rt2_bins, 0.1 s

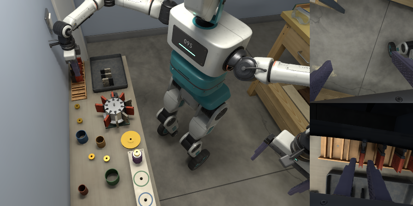R 522 -393 954, -1 0 -100, -42 -91 0, 24. L 276 549 1127, 0 0 -100, 0 -100 0, 128. Base. Camera 739 494 1812, -39 -45 -80, -79 62 4

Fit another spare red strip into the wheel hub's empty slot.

0 128 128 128 128 128 128 208 128 128 128 128 128 128 0 128 128 128
